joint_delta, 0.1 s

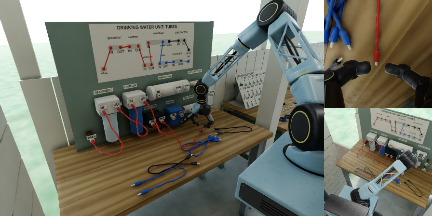R joints 48 51 38 108 -60 39 11, 663 -244 46, 4 -11 -99, 96 29 0, 26, tips 0 -26 158, 30 124 157, 0 23 160, -30 122 159. Torso joints 534. Base. Camera 8 627 636, 71 -58 -39, -64 -76 -3

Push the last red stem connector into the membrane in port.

R485520484504468483534499t500500500i500500499m500500500r500503498 T501 B500500500
